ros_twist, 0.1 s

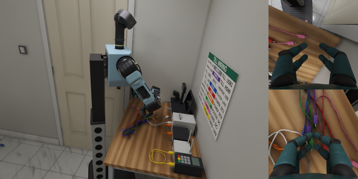R 276 -37 44, -34 -21 -92, -61 79 5, 1, tips 19 -8 131, 19 9 131, -19 9 131, -19 -12 131. L 244 234 98, 0 0 -100, 0 100 0, 31, tips 18 23 131, 19 -24 131, -19 -23 131, -19 23 131. Base. Camera -114 -1136 798, 22 88 -41, 97 -22 6

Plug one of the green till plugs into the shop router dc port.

right_twist: {linear: {x: 0.003, y: -0.006, z: -0.029}, angular: {x: -0.05, y: -0.02, z: 0.05}}
right_gripper: {position: 0.001}
right_thumb: {thumb_x: 0.000, thumb_y: 0.000, thumb_z: 0.000}
right_index: {index_x: 0.000, index_y: -0.014, index_z: 0.000}
right_middle: {middle_x: 0.000, middle_y: -0.014, middle_z: 0.000}
right_ring: {ring_x: 0.000, ring_y: 0.011, ring_z: 0.000}
left_twist: {linear: {x: 0.000, y: 0.000, z: 0.000}, angular: {x: 0.00, y: 0.00, z: 0.00}}
left_gripper: {position: 0.030}
left_thumb: {thumb_x: 0.000, thumb_y: 0.000, thumb_z: 0.000}
left_index: {index_x: 0.000, index_y: 0.000, index_z: 0.000}
left_middle: {middle_x: 0.000, middle_y: 0.000, middle_z: 0.000}
left_ring: {ring_x: 0.000, ring_y: 0.000, ring_z: 0.000}
cmd_vel: {linear: {x: 0.000, y: 0.000}, angular: {z: 0.00}}
